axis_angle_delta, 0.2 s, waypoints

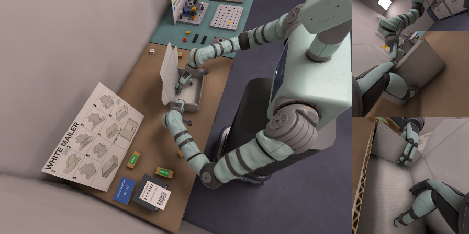R 483 -53 14, 0 0 -100, 60 80 0, 71, tips 12 -2 105, 17 82 105, 4 82 105. L 456 83 20, 5 -26 -96, -17 95 -27, 12, tips 13 -29 103, 18 -53 104, 4 -54 104. Base. Camera 228 515 896, 25 -38 -89, -93 -34 -12

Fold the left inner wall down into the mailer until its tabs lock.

right position: -0.1 -0.2 -1.0; rotation: -0.48 0.57 0.67 0.4; gripper: 7.4; thumb: 0.0 -0.2 0.0; index: 0.0 0.0 0.1; middle: 0.0 0.1 0.1
left position: 0.0 0.1 -1.4; rotation: 0.77 0.64 -0.02 0.4; gripper: 0.1; thumb: 0.1 -0.9 -0.3; index: -0.1 0.8 -0.3; middle: 0.0 0.3 -0.1
base: 0.0 0.0 0.0
